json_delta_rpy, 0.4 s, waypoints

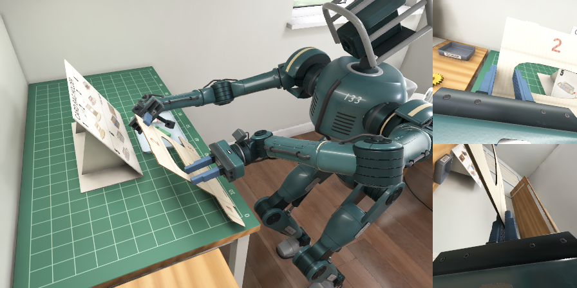R 667 -150 224, 28 92 29, -75 2 66, 3. L 606 41 169, 99 -2 -17, -2 -100 0, 33. Base. Camera 818 569 698, -37 -71 -60, -89 45 3

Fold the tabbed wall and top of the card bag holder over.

{"right": {"position": {"x": -0.3, "y": 0.2, "z": 0.3}, "grip": 0.00}, "left": {"position": {"x": 0.2, "y": -0.1, "z": -0.1}, "grip": 0.44}, "base": {"forward": 0.0, "left": -0.1, "turn_left": 0.0}}
